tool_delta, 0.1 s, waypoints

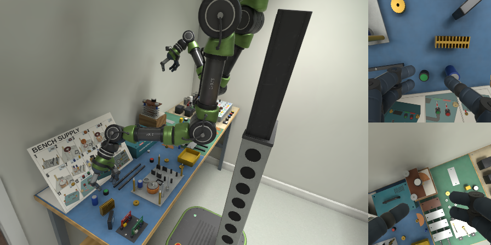R -81 312 1312, -31 93 21, 67 6 74, 52, tips 0 -36 132, 12 34 133, -12 34 133. L -276 662 649, 1 100 2, -65 2 -76, 42, tips 0 30 145, 12 -29 146, -12 -29 147. Base. Camera 1556, 4 46 89, 100 -9 0

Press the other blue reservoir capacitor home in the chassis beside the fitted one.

R500501500500499499501t500500500i500501500m500501500 L483550514498501530500t500500500i500500500m500500500 B500500500
